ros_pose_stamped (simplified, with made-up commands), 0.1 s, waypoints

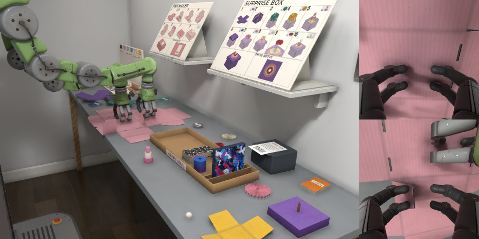R 601 -59 45, -1 18 -98, 0 98 18, 38, tips 18 -25 130, 18 29 131, -18 29 131, -18 -27 131. L 511 31 1, 1 0 -100, 0 100 0, 42, tips 19 28 131, 18 -29 130, -18 -30 131, -18 29 131. Base. Camera -5 -1423 533, 48 81 -33, 86 -51 1
right_pose: {position: {x: 0.6012, y: -0.0594, z: 0.0446}, orientation: {x: 0.001, y: -0.996, z: -0.088, w: 0.003}}
right_gripper: {position: 0.0381}
right_thumb: {thumb_x: 0.0184, thumb_y: -0.0254, thumb_z: 0.1303}
right_index: {index_x: 0.0184, index_y: 0.0286, index_z: 0.1308}
right_middle: {middle_x: -0.0184, middle_y: 0.0287, middle_z: 0.1308}
right_ring: {ring_x: -0.0184, ring_y: -0.0265, ring_z: 0.1310}
left_pose: {position: {x: 0.5115, y: 0.0306, z: 0.0007}, orientation: {x: 0.000, y: 1.000, z: -0.002, w: 0.007}}
left_gripper: {position: 0.0416}
left_thumb: {thumb_x: 0.0186, thumb_y: 0.0284, thumb_z: 0.1308}
left_index: {index_x: 0.0184, index_y: -0.0292, index_z: 0.1304}
left_middle: {middle_x: -0.0184, middle_y: -0.0300, middle_z: 0.1308}
left_ring: {ring_x: -0.0184, ring_y: 0.0292, ring_z: 0.1307}
base: {forward: 0.0000, left: 0.0000, turn_left: 0.000}

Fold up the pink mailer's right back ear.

right_pose: {position: {x: 0.6024, y: -0.0423, z: 0.0141}, orientation: {x: 0.001, y: -0.996, z: -0.087, w: 0.001}}
right_gripper: {position: 0.0412}
right_thumb: {thumb_x: 0.0184, thumb_y: -0.0283, thumb_z: 0.1315}
right_index: {index_x: 0.0184, index_y: 0.0289, index_z: 0.1309}
right_middle: {middle_x: -0.0184, middle_y: 0.0289, middle_z: 0.1309}
right_ring: {ring_x: -0.0184, ring_y: -0.0289, ring_z: 0.1318}
left_pose: {position: {x: 0.5080, y: 0.0324, z: -0.0215}, orientation: {x: -0.001, y: 1.000, z: 0.003, w: -0.002}}
left_gripper: {position: 0.0667}
left_thumb: {thumb_x: 0.0185, thumb_y: 0.0345, thumb_z: 0.1347}
left_index: {index_x: 0.0184, index_y: -0.0470, index_z: 0.1372}
left_middle: {middle_x: -0.0184, middle_y: -0.0390, middle_z: 0.1358}
left_ring: {ring_x: -0.0184, ring_y: 0.0347, ring_z: 0.1354}
base: {forward: 0.0004, left: -0.0007, turn_left: -0.001}
